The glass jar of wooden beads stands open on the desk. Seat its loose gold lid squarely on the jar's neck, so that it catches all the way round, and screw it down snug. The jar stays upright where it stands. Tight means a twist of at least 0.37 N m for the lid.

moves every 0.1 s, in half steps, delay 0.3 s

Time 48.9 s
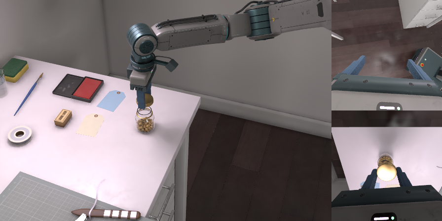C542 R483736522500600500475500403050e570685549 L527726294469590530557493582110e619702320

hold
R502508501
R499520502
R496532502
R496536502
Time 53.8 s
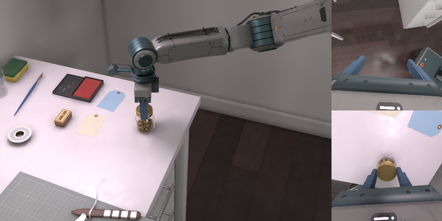C542 R483747523500600501502499600050e570691544 L528725293469590530557493582110e619702320

R502524501497596500500
R502524501500582500500
R500522500498562499500
R500524500498548499500
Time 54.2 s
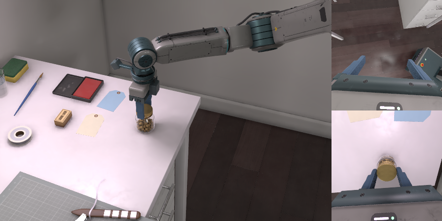C542 R483747523500600501541500591050e570691544 L528725293469590530557493582110e619702320

R502524501497542500500
R502524501499542502500
R502524501499546502500
R502522501498558499500
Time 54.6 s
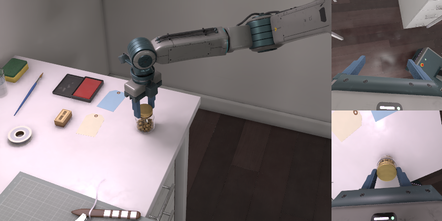C542 R483747523500600501571499570050e570691543 L528725293469590530557493582110e619702320

R502524501498564499500
R502524501497564500500
R502524501497558500500
R502524501497552500500
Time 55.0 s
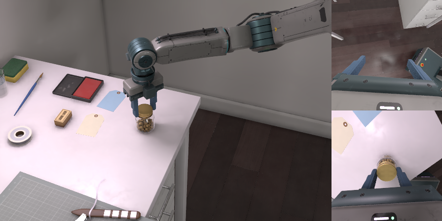C542 R483748523500600501588500548050e570691544 L528726293469590530557493582110e619702320

R502524501498544499500
R502522501500534500500
R498502503500500500500
hold
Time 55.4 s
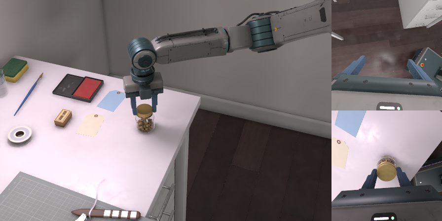C542 R483748523500600501598500520050e570691543 L528725293469590530557493582110e619702320

hold
hold
hold
R503496500500500500500
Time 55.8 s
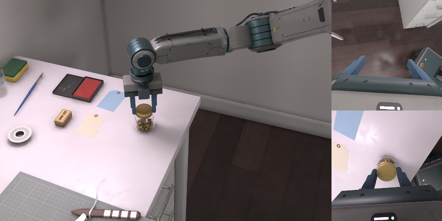C542 R482748523501600501599499513050e570691544 L527726293469590530557493582110e619702320

hold
hold
hold
hold
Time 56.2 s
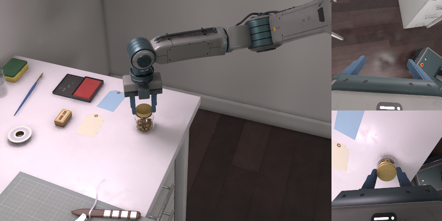C542 R482748523501600501599499514050e570691544 L527725293469590530557493582110e619702320

R503498500500500500510
R503498500500500500508
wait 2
R501490498
R501478498
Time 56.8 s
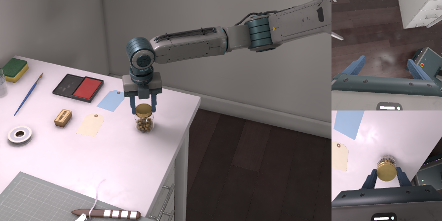C542 R482748523501600501599499514056e570691544 L527725294469590530557493582110e619702320

R503470500
R503476500
hold
hold
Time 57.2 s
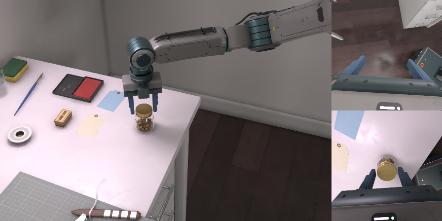C542 R482747523501600501599499514058e570691544 L527726294469590530557493582110e619702320

R503496500499500502481
hold
hold
hold
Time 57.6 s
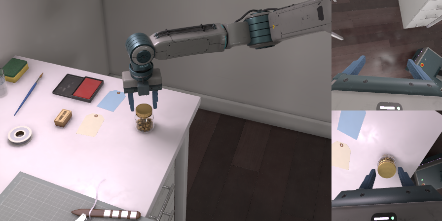C542 R482744523501600501599499514058e570689545 L527726294469590530557493582110e619702320

hold
hold
R501498498
R501504498
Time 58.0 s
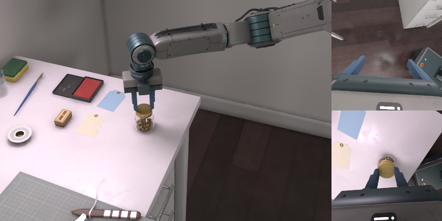C542 R482744523500600500599500514039e570689546 L527726294469590530557493582110e619702320

R503512500
R503518502
R503524502
R504532505
R504540505501500498500
hold
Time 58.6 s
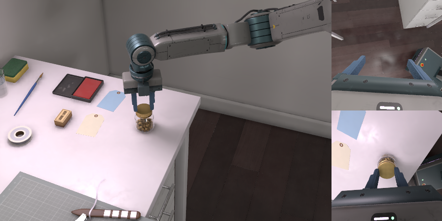C542 R482745523500600500599500514039e570689545 L527725293469590530557493582110e619702320

hold
hold
R504540505
hold
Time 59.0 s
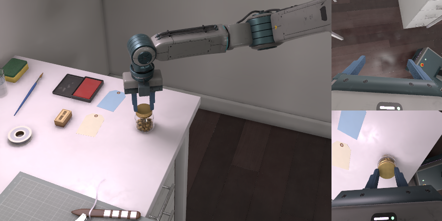C542 R482745523499600501599501514039e570690544 L528726293469590530557493582110e619702320

hold
R502548507500502497500
R501554508500506497500
R501554508500510497500
R501554508498516499500
R500554507498518499500
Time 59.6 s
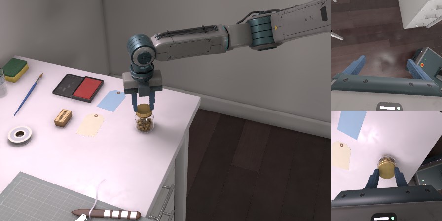C542 R482745523500600501599500514039e570690544 L528726293469590530557493582110e619702320

R501554508500520497500
R501554508501516498500
R502554507501514498500
R502554507500512500500
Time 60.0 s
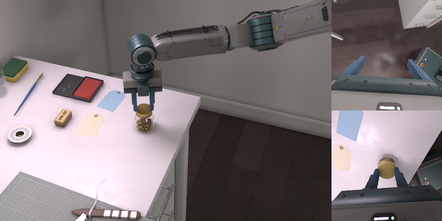C542 R482745523500600500600500507039e569690543 L528725293469590530557493582110e619702320

R501554508498510499500
R501554508498510499500
R501554508500510497500
R502554507501510498500
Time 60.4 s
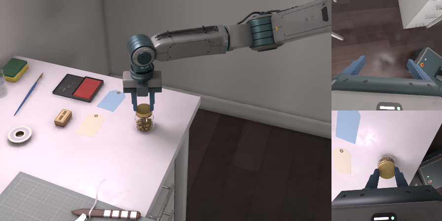C542 R482745523500600501600500501039e569691543 L528726293469590530557493582110e619702320

R502554507501510498500
R502554507500510500500
R501554508498510499500
R501554508500512497500
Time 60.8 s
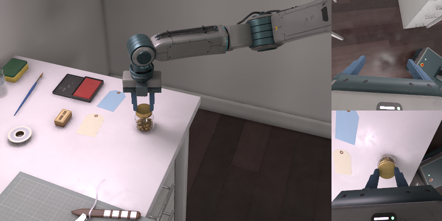C542 R482745523500600501600500499039e569691543 L528725293469590530557493582110e619702320

R501554506500512497500
R501554506501512498500
R502554507500510500500
R502554507498510499500
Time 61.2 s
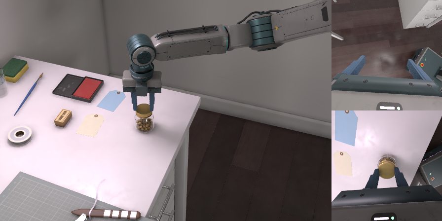C542 R482745523500600501600500495039e569690543 L528725293469590530557493582110e619702320

R501554508498510499500
R502554507500512497500
hold
hold
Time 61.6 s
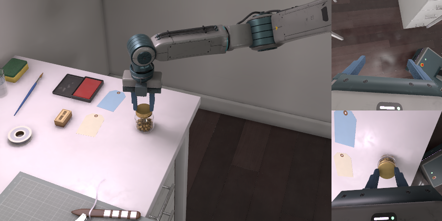C542 R482745523500600501600500491039e569691543 L528725293469590530557493582110e619702320

hold
R502542507
R502528507
R501504506500506500500
R500478507502506504540
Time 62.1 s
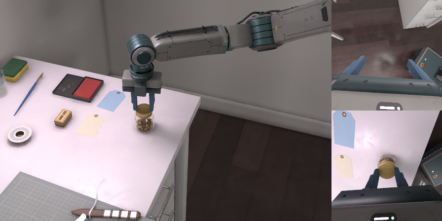C542 R482745523500600501599500489039e569691543 L528725293469590530557493582110e619702320

R496458509507504523540
R493438510515502544540
R498434503520500560540
R501436498522500567540
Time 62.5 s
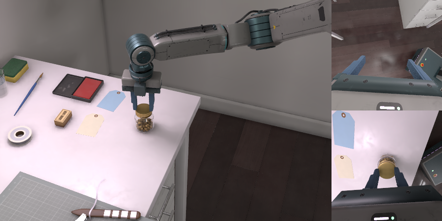C542 R482745523500600500599500487039e570689545 L527726293469590530557493582110e619702320

R504444495522500567540 L504500498
R506448495520500566533
R509450494519498565500
R516450492518498562500 L500500500
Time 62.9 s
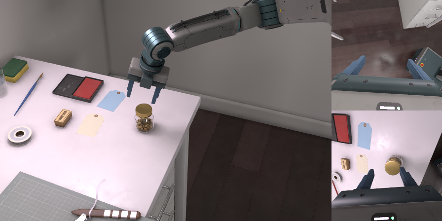C542 R480735525471595511595530487077e578678559 L527725294469590530557493582110e619702320

R518454489516498552500
R517462491511500538500
R512476494507500523500
R506488499
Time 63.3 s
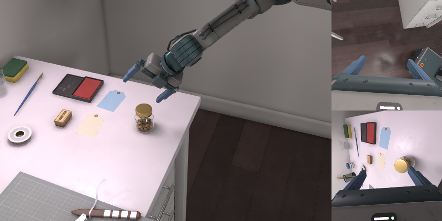C542 R481727525438575522576564494110e584664569 L527726294469590530557493582110e619702320

hold
hold
hold
hold
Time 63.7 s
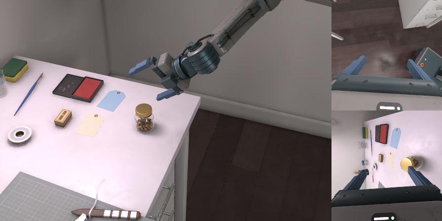C542 R483722523426562525564577498110e587663570 L527725293469590530557493582110e619702320

hold
hold
hold
hold
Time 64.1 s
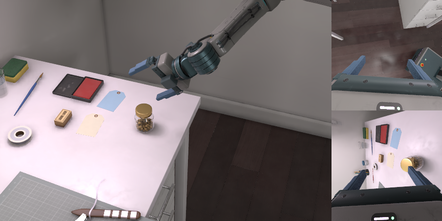C542 R483722523426562525564577498110e587663570 L527726294469590530557493582110e619702320

hold
hold
hold
hold
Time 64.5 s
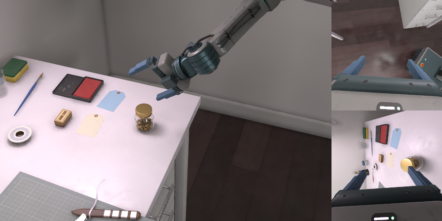C542 R483722523426562525564577498110e587663570 L527726294469590530557493582110e619702320

done
